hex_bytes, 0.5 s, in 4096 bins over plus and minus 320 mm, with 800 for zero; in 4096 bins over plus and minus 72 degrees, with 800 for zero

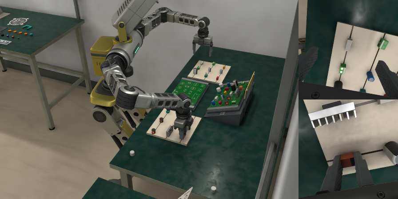R 108 1127 1247, 0 100 0, 45 0 89, 21. L 292 1060 1957, 0 100 0, 90 0 -44, 98. Base. Camera 1936, -3 59 81, 100 5 0

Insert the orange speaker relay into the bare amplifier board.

81C8D76BA7FF7FD9AAFFF800800800800800800C4C800800800
